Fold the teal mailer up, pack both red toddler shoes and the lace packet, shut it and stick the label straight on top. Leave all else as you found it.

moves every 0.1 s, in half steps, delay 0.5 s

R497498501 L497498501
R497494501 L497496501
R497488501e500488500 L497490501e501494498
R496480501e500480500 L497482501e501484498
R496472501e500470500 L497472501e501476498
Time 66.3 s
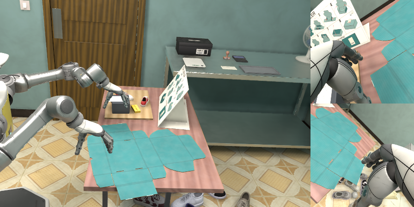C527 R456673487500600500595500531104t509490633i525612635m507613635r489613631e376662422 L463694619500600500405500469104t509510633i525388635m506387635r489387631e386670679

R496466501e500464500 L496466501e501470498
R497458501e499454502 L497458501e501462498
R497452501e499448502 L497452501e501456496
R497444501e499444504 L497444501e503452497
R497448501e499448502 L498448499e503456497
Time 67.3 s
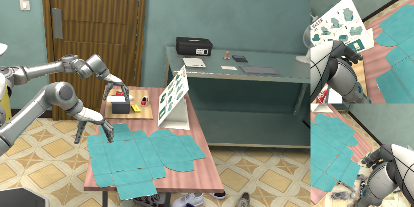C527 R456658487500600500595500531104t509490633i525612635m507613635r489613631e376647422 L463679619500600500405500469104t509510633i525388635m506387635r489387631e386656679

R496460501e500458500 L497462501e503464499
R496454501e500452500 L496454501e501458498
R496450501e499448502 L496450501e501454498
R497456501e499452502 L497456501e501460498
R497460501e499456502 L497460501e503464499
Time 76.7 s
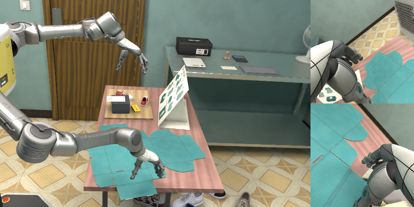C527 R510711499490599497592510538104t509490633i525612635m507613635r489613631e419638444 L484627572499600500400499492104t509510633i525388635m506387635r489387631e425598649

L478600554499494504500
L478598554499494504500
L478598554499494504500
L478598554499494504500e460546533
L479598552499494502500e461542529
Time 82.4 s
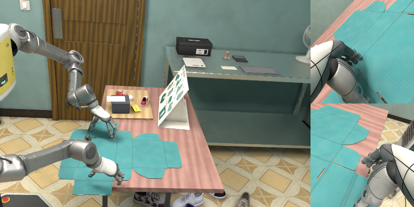C527 R468716498478586546598521507104t509490633i525613635m507613636r489613631e386647418 L447718577498600500405498531104t509510633i525387635m506388636r489387631e394653668

L495522503499500485500
L489512503500498475500
L487506502502500469500m500499500e464534501
L486508504503500465500m500499500e460536500
L488508504502500463500m501499500e456538498
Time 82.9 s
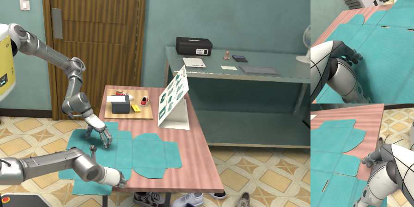C527 R471716497477571566596526505104t509490633i525613635m507613636r489613631e385647417 L445724568500600500407500537104t509510633i525387635m506388635r489387631e394660661

R500498506 L488508504501498465500m501499500e455536496
R498498531 L492510504499500477500e470524496
R497500554 L499512504499500491500m500499500
R499500548 L506512506499500510500
R505500525 L511514506498500527500t500498501
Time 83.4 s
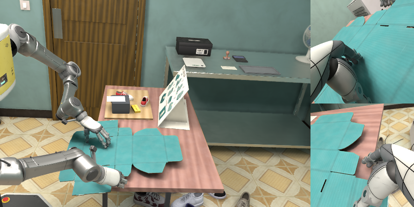C527 R471716497477572566596526505104t509490633i525613635m507613636r489613631e385647417 L444724568524597502410522538104t509511633i525387635m506388635r489387631e385668661

R505498516 L511514506496500532500
R505494523 L511514506495500534500t501496501m500499501
R503484537 L509514505495500534500e539466502
R501476549498498499500i501499500 L507514504496500532500t501495502e538466500
R498470556485496499500 L503512505498500520500
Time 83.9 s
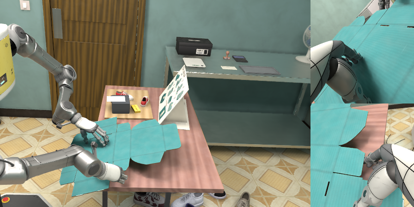C527 R471716505477572566596526505104t509490633i524613635m507613636r489613631e387651421 L444724568531595503412528538104t508512632i525387635m506387635r489387631e385668661

R496466562473492499500
R496472564465490497500i501500500
R498482563463490496500
R497494560463490498500
R497502560465488499500 Lt500499500m501501502
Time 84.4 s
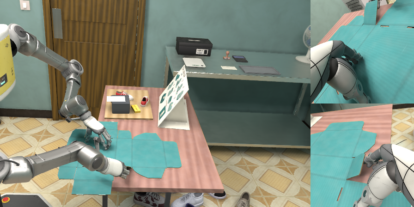C527 R472713513477573565596526505104t509490633i524612635m507613636r489613631e391653425 L445725568502600500407502538104t509510633i525387635m506387635r489387631e394660661

R498514558465488499500i501499500
R497524554465490497500 Lt500499500
R497538547473492498500e538508565
R496548539485496499500i501499500e520514553 Lm500501501
R497536522494498500500i501498501 Lt500500499
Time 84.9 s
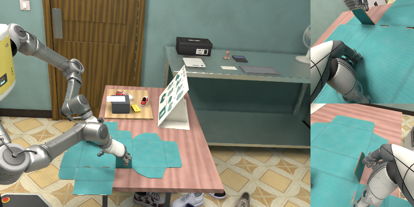C527 R471709527474589538596526505104t509490633i525613635m507613636r489613631e405653438 L445725568502600499407502538104t509509633i525387635m506386635r489387631e394660661

Ri500498501 Lt500501499m500502501
Ri499501500 Lt500503499
Lt499506498
R494498500
R468470502i500501500 Lt499504498
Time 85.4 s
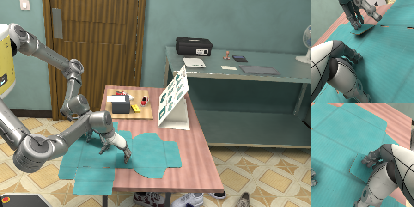C527 R471718538474595516596526505104t509490633i526611635m506612635r489613631e413656453 L445725568503600499407503537104t509509633i525387635m507386635r489387631e393660661

R441444502504498499500 Lm500502502
R428446495512496489500 Lt500499501
R427470486519492481500 Lt500497502
R436494477523490476500 Lm500503502
R445504467525490475500 Lt500497501
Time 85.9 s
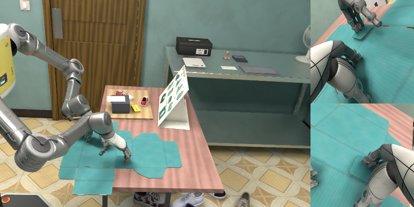C527 R470718538474595515597526505104t509490633i525612635m506613635r489613631e412656452 L445725568503600499407503538104t508513631i525387635m507387635r489387631e393660661

R452510446527492475500e393514414 Lt500496501
R455510426529492476500 Lm500504501
R455508412531492476500 Lt501496501
R457508406531492476500 Lm500504501
R456508403529492476500 Lt501495502m500505502
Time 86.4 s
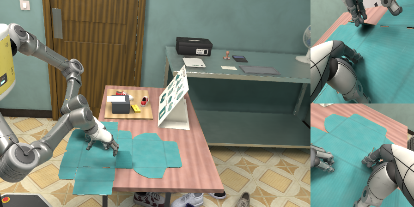C527 R454710536487596527599510513104t509490633i525612635m507613635r489613631e396661436 L445725568503600499407503538104t508513632i525387635m507386635r489387631e393660661

R457510406530492474500
R457520414530492474500
R459536426528492473500 Lt501495502
R461562445526492473500
R465580472524494472500
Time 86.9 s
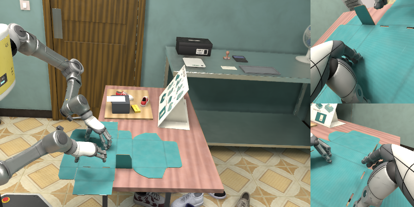C527 R444711517504587549597484519104t509490633i525612635m507613635r489613631e362660416 L445725568503600499407503538104t509512632i525387635m506386635r489387631e393660661

R475558517514498482500 Lm500506501
R487518553
R499472554501500504500 Lm501506502
R503444537499500510500 Lt501494502
R501428530499500510500 L497512503m501506502
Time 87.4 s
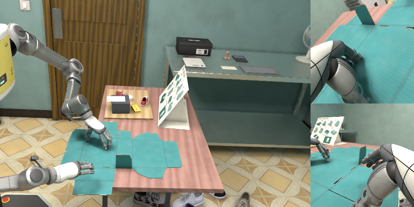C527 R434720500518570569589458519104t509490633i525612635m507613635r489613631e330672423 L445725568503600499407503538104t509511633i525387635m506386635r489387631e393660661

R498430537498500508500 Lm501507502
R498440552492504504500t501504502
R496452564483506501500t501504501
R495466572473510498500
R497480575465512497500t501504502e553530530
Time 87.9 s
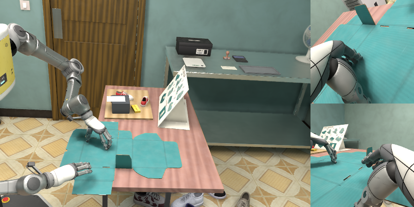C527 R432718509519567572588456518104t508487632i525612635m507613635r489613631e331673424 L446725568503600499407503538104t509510633i525387635m506387635r489387631e394660661

R495494574463512496500e561540545
R495508572461512496500e558548561
R495524568461512496500e548554579
R496536562465512497500 Lm501507502
R496552549477508499500 Lt501496501
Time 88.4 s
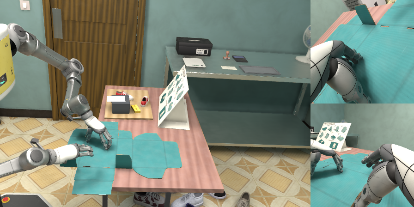C527 R432706523521577560590460520104t509489632i525612635m507613635r489613631e340675426 L446725568503600499407503538104t509510633i525387635m506387635r489387631e394660661

R497560535489504501500 Lm501508502
R496542518496500501500
R496518505
hold
Rt500499500
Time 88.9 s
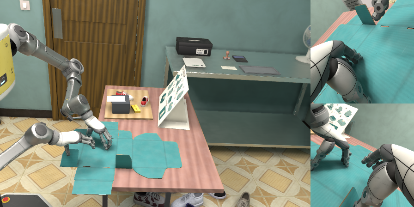C527 R431714540528591529591465522104t509491633i525612635m507613635r489613631e350688444 L446725568503600499407503538104t509510633i525387635m507386635r489387631e394660661

R499494497
R491456495497502495500e508498494 Lt501495501m500509502
R482414490492506491500t500498499e511498497
R477392482489510488500t500498499e512500502 Lt501494502
R476394469487512487500t500501501i500498501m500498500r500498500 Lt501494502
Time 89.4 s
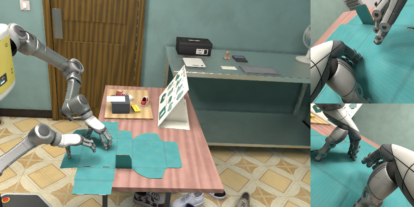C527 R431719542528592527591466523104t509492634i525612635m507613635r489613631e349689447 L446725568503600499407503538104t509510633i525387635m507387635r489387631e393660661

R475422441487520489500t501505501i500495501m500494500r500495500 Lt501493502
R476454412486528491500t501510501i500492500m500491500r500492500e456494481
R482484395489530488500t502510501i500491500m500490500r500490500e438480457 Lt501494501
R490506389490526484500i500491499m500490500r500490500e432466438
R501532393494516479500i500490500m500490500r500489500e429448420
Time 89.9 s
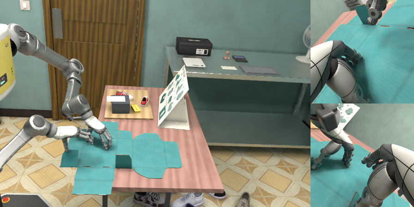C527 R427700538536591519590461520104t509490633i525612635m507613635r489613631e351689447 L446725568503600499407503538104t509509633i525387635m506387635r489387631e394660661

R512552399499508477500t500502498i500490500m500489500r500489500e431434416 Lm501510502
R517562403500502475500t501505499i500495500m500495500r500495500e438432425
R517566403500500475500t501508500i500495500m500495500r500495500e450440441
R515570408500500475500t500501500i500499500m500499500e463454458 Lt501496501
R514578418502500475500t500511500i500492500m500494499r500498500e481472475 Lt500497500
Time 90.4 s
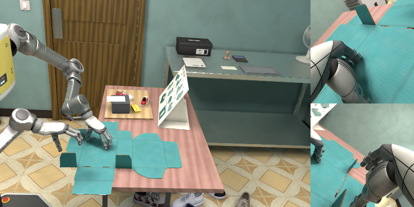C527 R424695515547588504588453505080t511502635i525598635m507599635r489599631e336683435 L445725568503600499407503538104t509509633i525387635m506386635r489387631e394660661

R511594449502500475500t500501500i500499500m500499500e504502501
R513602479502500475500t500503500
R539566502t500501500 Lm501510502
R568516512t500502500
R564466510500500500500
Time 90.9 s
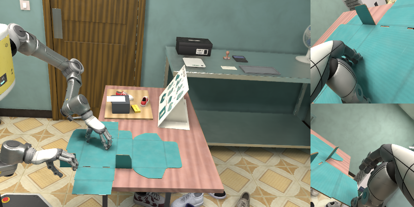C527 R429711491566575503575434504066t512508634i525590635m507590635r489589631e324669421 L446725568503600499407503538104t509509633i525387635m506387635r489387631e394660661

R541438509
R515418511499500502500
R505408516501500504500
R501410528500500506500e499496496
R502414539500500506500e512504502
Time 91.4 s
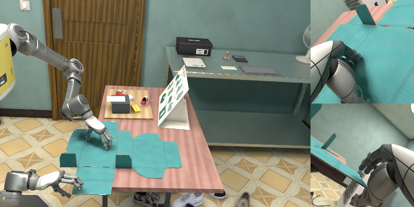C527 R439726487575566504566425503060t512513634i525589635m507589635r489589631e333675426 L446725568503600499407503537104t509508633i525387635m506387635r489387631e394660661

R501418549499500508500e523512512
R501422555499500508500t500503500e533520521
R501432568499500508500e546530534
R502444577499500508500e555540550
R500454582499500510500t501504500e559546564
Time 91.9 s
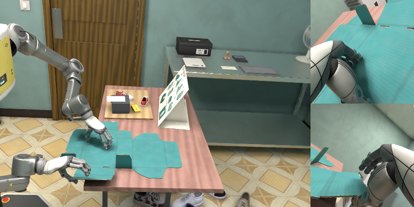C527 R443705492573569504569427503061t512511634i525589635m507589635r489589631e333674425 L446725568503600499407503537104t509507633i525387635m506387635r489387631e394660661

R501462587499500510500e562548575
R500472590499500510500t501504499e560548585
R498482583499500510500e552540585
R479494539500500513500e518520542
R459502489499500515500
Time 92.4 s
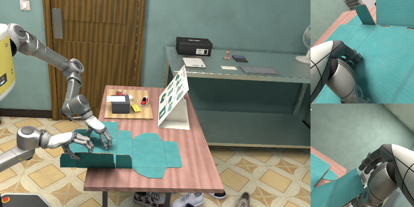C527 R443689508567574504574433503061t512511634i525589635m507589635r489589631e344682435 L446725568503600499407503537104t509507633i525387635m506387635r489387631e394660661

R449508458499500516500
R451508457499500516500t500499501
R471506474t500498501 Lm501510501
R490502491501500504500
Rt500498500
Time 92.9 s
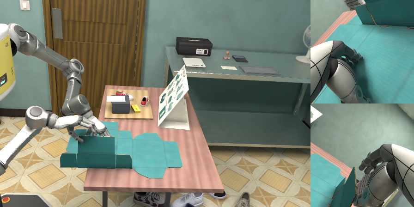C527 R441684524559581503581441504057t513516633i525589635m507589635r489589631e351689448 L446725568503600499407503537104t509507633i525387635m507387635r489387631e394660661

Rt500499500
hold
hold
Lm501510502
R500502500
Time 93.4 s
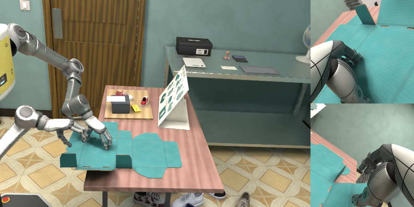C527 R433686517551586503586449504059t513514634i525589635m507589635r489589631e346687443 L446725568502600499407502537104t509507633i525387635m507387635r489387631e394660661

hold
hold
hold
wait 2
Lm500510503
hold
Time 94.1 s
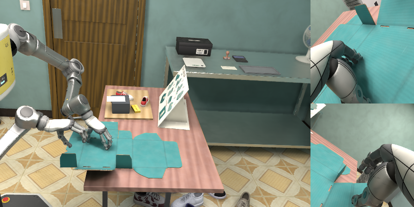C527 R433686517551586503586449504060t512513634i525589635m507589635r489589631e346687443 L446725568502600499407502537104t509507633i525387635m507387635r489387631e394660661

hold
hold
Lm501510502
hold
hold
hold
Lm501510501
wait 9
R514506528495490509500t500499500i500501500 L501478517498498508500
R530512556491480520500t499496500i500504500m500504500r500504500e587504529 L508446532495494509500
R539514574489476526500t499493500i500508500m500507500r500508500e609500540 L522446549486488512500t500502500m500501500
R537514573489476526500t498490500i500510500m500510500r500510500e606496543 L524472563479484514500t499504500m499493499
R536516571488476523500t498489500i500510500m500511500r500511500e599492545 L521490570474482515500m499491499
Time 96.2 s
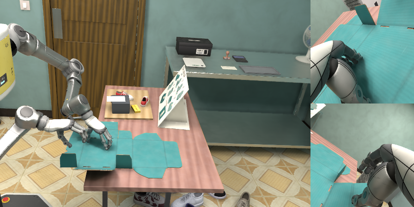C527 R433686517551586503586449505060t512513634i525589635m507589635r489589631e346687443 L446725568502600499407502537103t509507633i525387635m507388635r489387631e394660661

R534518568490476524500t498489500i500510500m500511500r500510500e593488545 L519494569472480514500
R529534558491478527500t498490500i500508501m500511500r500511500e575484535 L522498568472480514500
R523554545494480525500t499491499i500506500m500509500r500509500e551486523 L524500569475480513500
R515578526496482524500i500506499e523490506 L524500569475480513500
R506592513499486523500i500504499 L522498568475480513500
